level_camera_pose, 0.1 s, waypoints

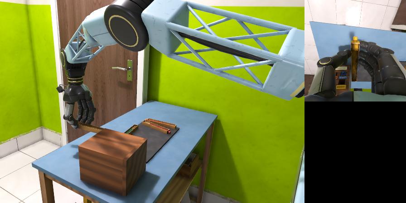R -298 413 879, 2 100 3, 43 -3 90, 18, tips 0 -22 175, 30 19 178, 0 19 178, -30 20 178. Camera 1315, 2 32 95, 100 -5 0
R425603470502600503543497590018t500500500i500500500m500500500r500500500

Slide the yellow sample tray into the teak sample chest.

R418602457501600502539497592005t500522491i500488496m500487495r500489496
